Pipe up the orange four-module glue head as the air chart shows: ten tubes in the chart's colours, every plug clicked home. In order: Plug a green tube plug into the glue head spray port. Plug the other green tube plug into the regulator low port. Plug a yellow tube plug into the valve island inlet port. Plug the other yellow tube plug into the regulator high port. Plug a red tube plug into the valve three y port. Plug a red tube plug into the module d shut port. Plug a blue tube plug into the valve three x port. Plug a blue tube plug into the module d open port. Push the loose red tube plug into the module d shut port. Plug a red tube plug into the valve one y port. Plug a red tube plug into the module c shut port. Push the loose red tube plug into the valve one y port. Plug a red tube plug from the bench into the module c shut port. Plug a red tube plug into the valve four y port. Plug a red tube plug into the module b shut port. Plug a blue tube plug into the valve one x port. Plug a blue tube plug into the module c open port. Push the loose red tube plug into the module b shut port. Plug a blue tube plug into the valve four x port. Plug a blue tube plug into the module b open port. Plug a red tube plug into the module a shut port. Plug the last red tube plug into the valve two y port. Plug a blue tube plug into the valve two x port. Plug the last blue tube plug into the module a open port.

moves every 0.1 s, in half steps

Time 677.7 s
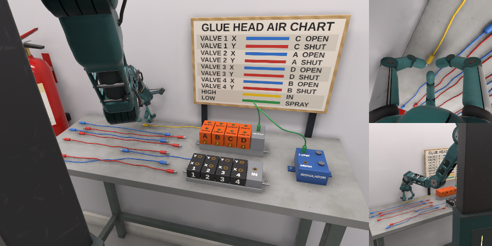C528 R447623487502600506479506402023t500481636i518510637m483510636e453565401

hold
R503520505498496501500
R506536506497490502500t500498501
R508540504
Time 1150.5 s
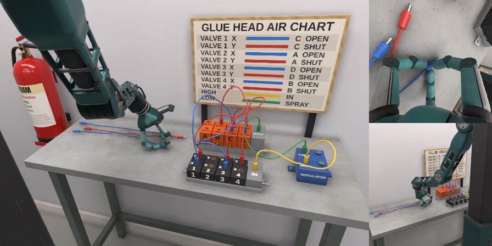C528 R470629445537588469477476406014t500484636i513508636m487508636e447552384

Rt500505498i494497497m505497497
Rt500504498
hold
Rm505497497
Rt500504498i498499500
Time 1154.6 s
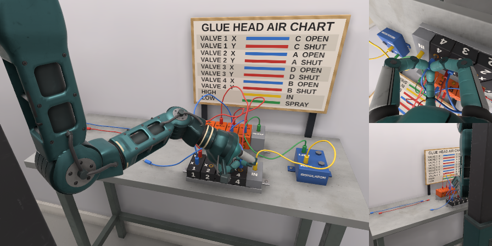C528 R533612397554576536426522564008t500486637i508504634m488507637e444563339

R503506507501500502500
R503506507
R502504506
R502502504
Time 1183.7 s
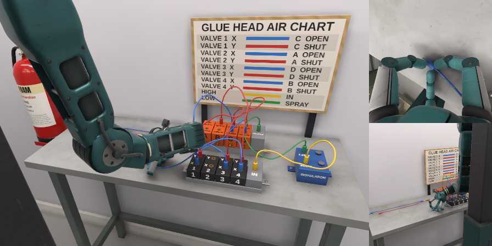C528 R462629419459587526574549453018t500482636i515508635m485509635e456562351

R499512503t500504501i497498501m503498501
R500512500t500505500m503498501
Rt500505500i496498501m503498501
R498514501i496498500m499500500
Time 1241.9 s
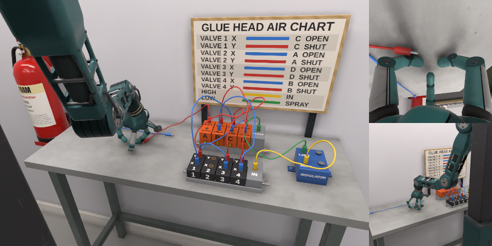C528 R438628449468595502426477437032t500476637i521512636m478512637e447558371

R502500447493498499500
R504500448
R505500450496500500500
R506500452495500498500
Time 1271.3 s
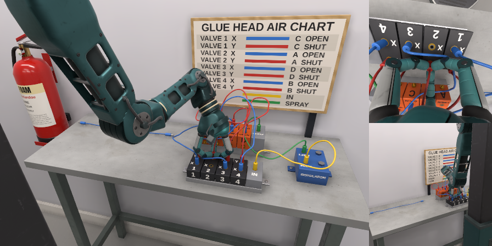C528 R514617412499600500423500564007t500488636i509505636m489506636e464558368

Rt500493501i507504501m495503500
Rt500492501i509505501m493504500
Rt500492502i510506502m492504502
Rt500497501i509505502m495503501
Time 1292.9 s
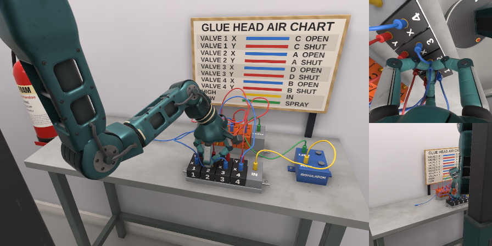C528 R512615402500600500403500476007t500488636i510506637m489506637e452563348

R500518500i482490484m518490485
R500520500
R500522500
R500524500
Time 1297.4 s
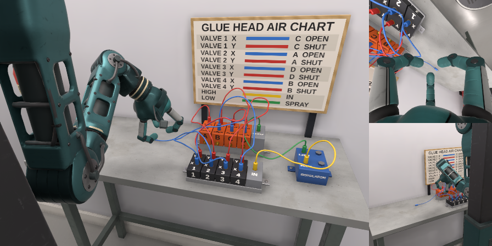C528 R475590408509593535401504516032t500476636i521512636m479512636e447562329

R477512527544556527500
R478512531541556535500
R479514533537554541500
R480516534533554547500
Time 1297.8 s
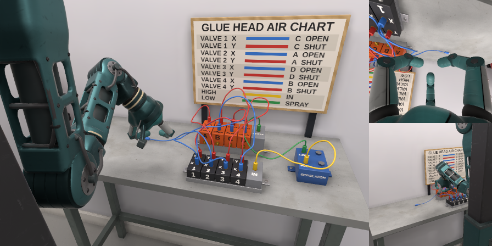C528 R470593414508581558418472550032t500476636i521512636m479512636e447562327

R480516534526552552500
R482514534521550556500t500505500i496498500m504498500
R482514534517548560500
R482514536513546562500i496498500m504498500
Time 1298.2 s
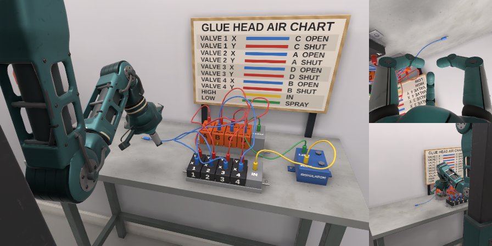C528 R466596422501573569458438566026t500479636i519511637m481511636e446563332

R481514538507544564500t500500499i498499499m502499499
R481516536503542564500t500506496i491495494m509495494
R481514536499542565500t500500499i498499499m502499499
R481514536497542566500t500505497i492495495m508495495
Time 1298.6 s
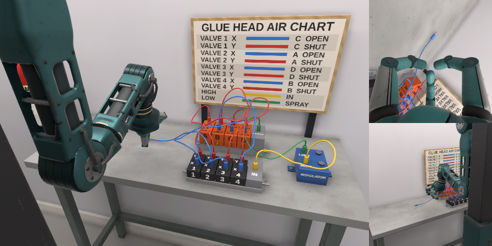C528 R462599429493569572505428569017t500482634i514508634m486508634e447563340

R481514536495542565500t500499502i503502503m497502503
R481514536490540565500t500502500i497499500m503499500
R483512537486540564500t500498503i505503504m496503504
R486510538481540564500i503502502
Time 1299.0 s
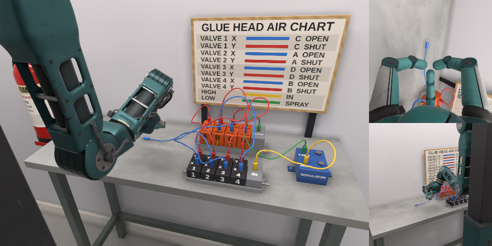C528 R457602437482567572562451562014t500483635i513507635m487507635e450563348

R488508538476540562500
R490508539470540558500
R494506537462540555500
R496504536455540549500
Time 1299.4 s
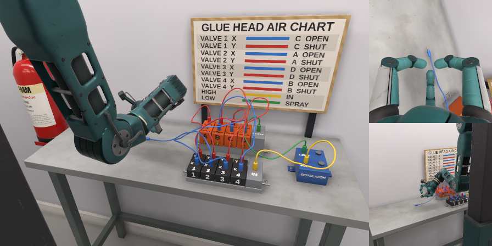C528 R455604445473572563590495544019t500482636i516509636m485509636e456562358

R497504534451540544500
R498504531445538538500
R502502530440536534500
R502500532438536528500
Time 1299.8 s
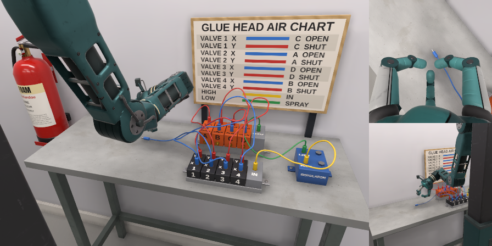C528 R455605451465584541594533512019t500482636i516509636m485509636e462557371

R503502533437538526500
R506502534446536521500
R508500536462532514500
R505500526480522508500
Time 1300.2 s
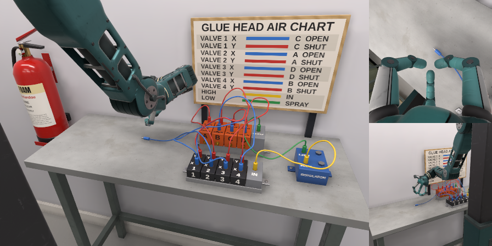C528 R455605458459589517586545474019t500482636i516509636m485509636e467550384

R501500513
R501500502498502501500
hold
R500500500
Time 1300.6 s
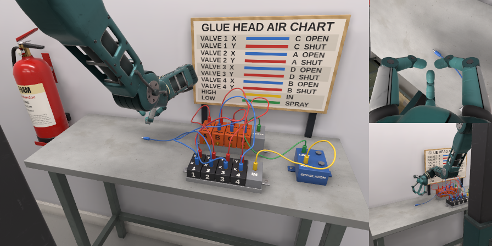C528 R456605459458589515584545468019t500482636i516509636m485509636e468549386

R500504500
R500518500e499516498
R500534500e499534498
R500548500e500546500
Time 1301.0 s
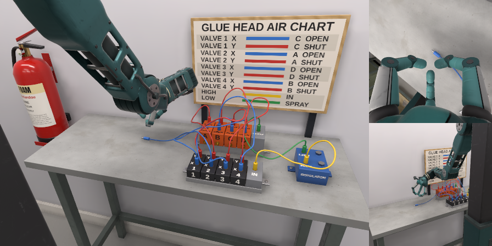C528 R456609459458589515584545469019t500482636i516509636m485509636e468552386

R500554500e501546502
R500554500e501544502
R500548500e500544500
R500536500e499544498
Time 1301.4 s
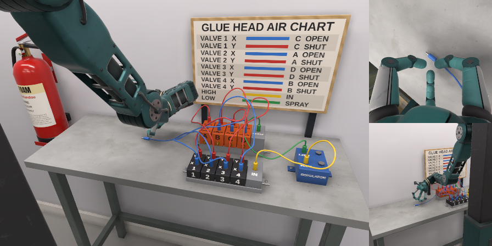C528 R456620459458589515584545469019t500482636i516509636m485509636e468561386

R500522500e498540496
hold
hold
hold
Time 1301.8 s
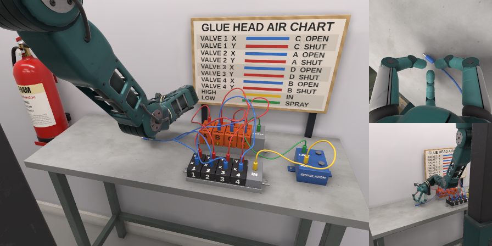C528 R456622459458589516584545469019t500482636i516509636m485509636e468566386

hold
hold
R492512501
R486526502503500501500
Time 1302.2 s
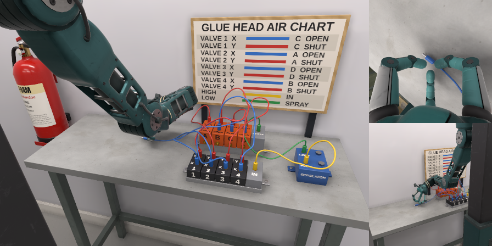C528 R455624459458589516584545469019t500482636i516509636m485509636e468566386

R484530502
R488526503
R493520503
R496516502t500503500i498499500m502499500
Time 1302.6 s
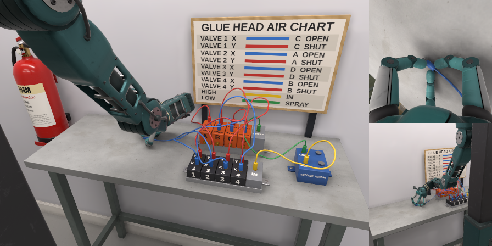C528 R452629460457589516583546469019t500482636i516509636m485509636e467566387

R498512501t500506500i496498500m504497500
R498514501
Ri496498500m504498500
Ri501500500m500500499
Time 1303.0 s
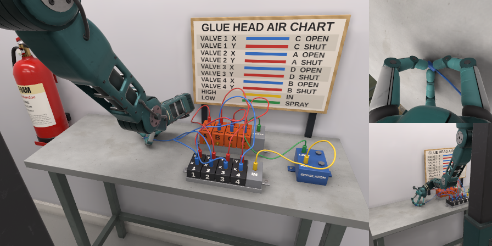C528 R452629461457589517583546470012t500486636i513507637m488507637e467565388

R501516497t500503501
Ri501500500
hold
Rt500503501
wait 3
Rt500498501i499499499
Rt500501500i495497497m504498498
Rt500504498i491495494m508496495
Rt500507497i490494493m510494494
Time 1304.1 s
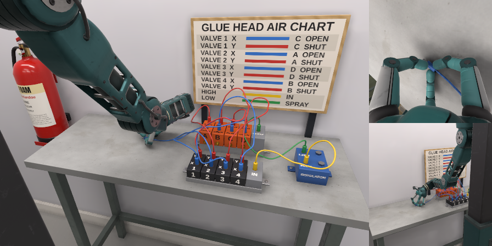C528 R452629460457589517583546469012t500486635i513507636m487507636e467565388

hold
Rt500505498m509495493
Rt500502500
R502512499
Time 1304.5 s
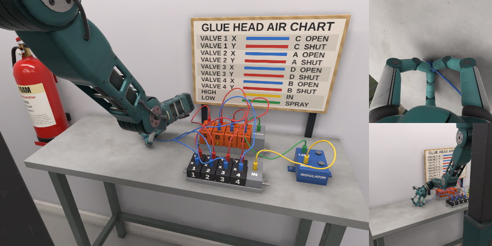C528 R452629460457589517583546469008t500491631i512507636m488507636e467565388

R502504499e503488501
R501488497e503472501
R501466497e502458499
R500446500e499454498
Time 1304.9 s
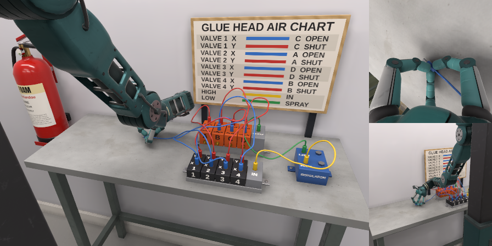C528 R452626460457589516583546469008t500491632i512507636m488507636e467560388

R499440498e498456496
R499446498e499456498
R499458498e501454502
R500472500e503452507
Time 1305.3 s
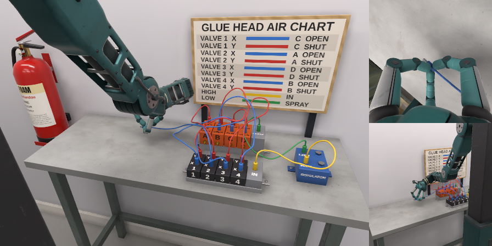C528 R452615460457589517583546469008t500491632i512507636m488507636e467551387

R501486502
hold
R500500500
hold
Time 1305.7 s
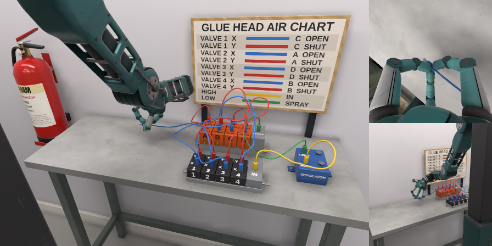C528 R452613460457589517583546469008t500491632i512507636m488507636e467547388

hold
R512478497498500496500
R524454494495500489500
R539426490487502473500
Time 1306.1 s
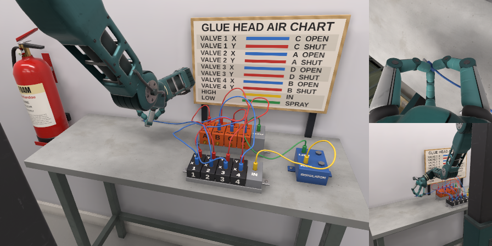C528 R456607459462592514586540468008t500491632i512507636m488507636e467549386

R548412486480504458500
R561408485479504450500
R569418484479504446500
R577430483492508445500
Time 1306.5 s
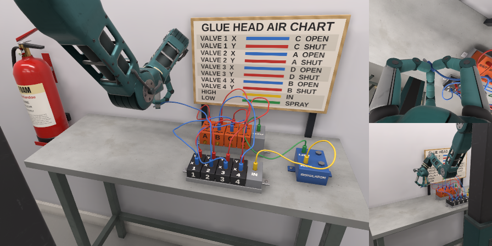C528 R470590456498600502592503462008t500491631i512507636m488507636e465548387

R581442481507508443500
R589456476506510441500
R596468475499512440500
R600486475487514443500
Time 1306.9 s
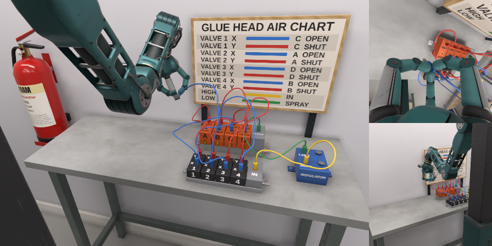C528 R490581451538593503583468454008t500491631i512507636m488507636e463550385

R604504478477514449500
R597530483465508467500
R588550487457504485500
R567550489465502499500
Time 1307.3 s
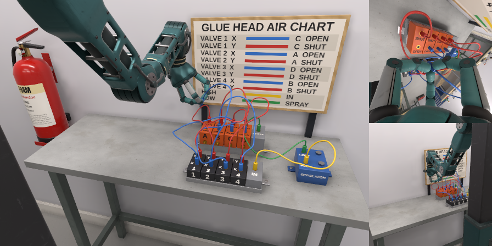C528 R509588446554581478572442462008t500491631i512507636m488507636e466546391

R542542491480500504500
R519538494
R505538496
R497538499
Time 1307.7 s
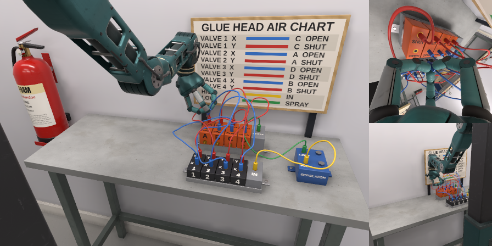C528 R513596445553581474573441465008t500491631i512507636m488507636e470543394

R498536501
R500532500
R500526496
R499518492
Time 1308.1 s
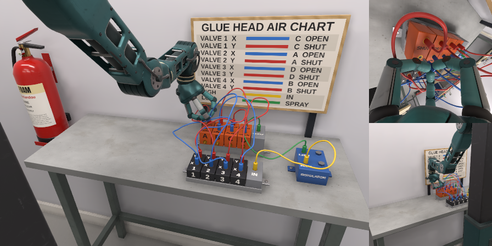C528 R513602445553581474573441465008t500491631i512507636m488507636e469543393

R496510491t500502500i490494493m510494493
hold
hold
hold
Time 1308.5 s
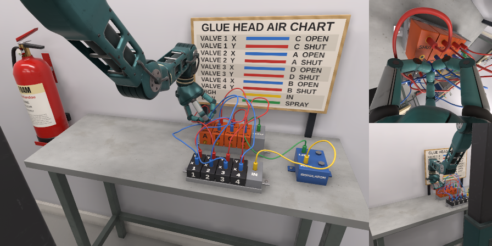C528 R513603444553581474573441465007t500492631i512507636m488507636e469544392

Rm511494493
R500502500t500501501i489494492
R500506500498498501500
R499512498m511494492
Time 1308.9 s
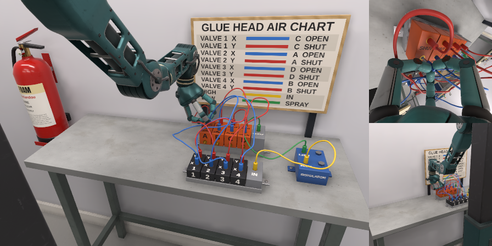C528 R513603444553581474573441466006t500493631i512507637m488507637e469544392

R501512497t500502501
R502510495i488493492
R504506494t500502500
R503504492i488493491m512493491
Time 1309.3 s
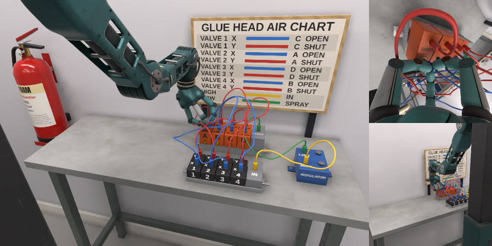C528 R513605443553581474574441466006t500493632i512507637m488507637e469544392

R502504495t500502500
R502504495
hold
R499504498
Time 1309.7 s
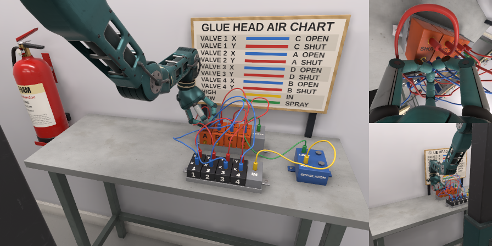C528 R513606443553581474574441466005t500495631i512507637m488507637e469545391

R496504502
R493504505
R492504506501500502500
R490504506502500504500
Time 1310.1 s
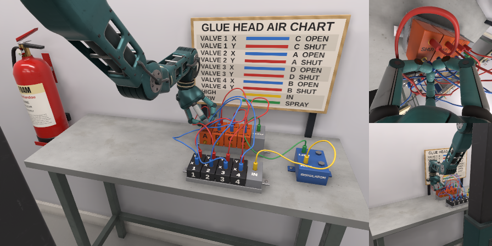C528 R513606443552581475574442466005t500495631i512507637m488507637e469544392

R490504506
R490506506502500504500
R490506506502498506500i487493491
R492508506502498506500
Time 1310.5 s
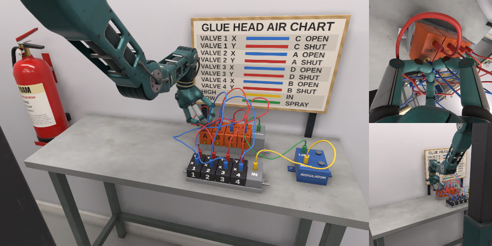C528 R511606444550583476575444465005t500495631i512507638m488507637e469544392

R493506503502500504500
hold
Rt500502500m513493490
hold
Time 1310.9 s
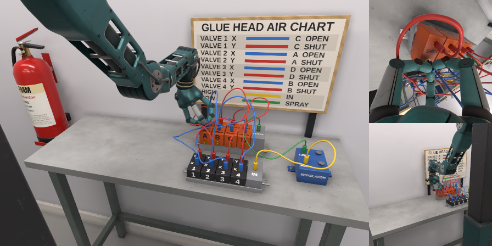C528 R511606444549584476576445465005t500494632i512507638m488507638e469544392

R496504502502500504500
R499504503505500511500
R501506502510502518500i487492490
R501506502511502521500
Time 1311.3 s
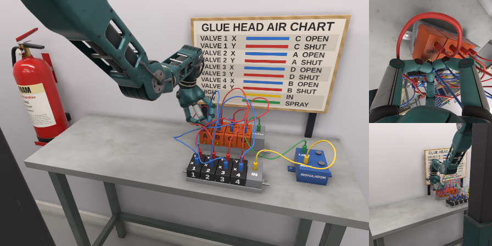C528 R511607444542588479579453462005t500495632i512507638m488507638e471544391

R498506501511502521500
R497506503511500521500
R497506503509500522500
R497506503506500515500
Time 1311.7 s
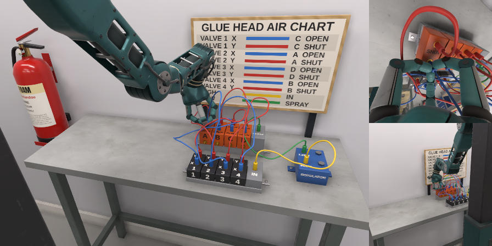C528 R510607445529595486585467459006t500494632i512507638m488507638e475544389

hold
R496506502
hold
hold
hold
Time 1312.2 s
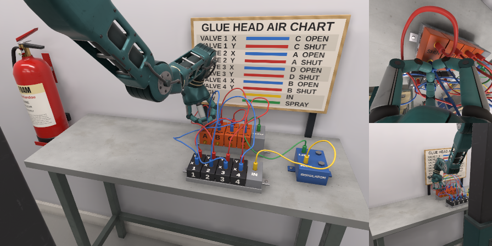C528 R510607445528595486585468458006t500494633i512507638m488507638e475544389

hold
R501500502500500500500
hold
hold
hold
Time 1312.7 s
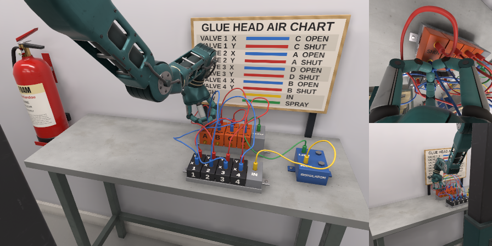C528 R510607445529595486585468458006t500494633i512507638m488507638e475544389

R500500500
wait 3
Rm513492490
Rt500498501i491495493m509495493
Rt500491503i499500497m501499497
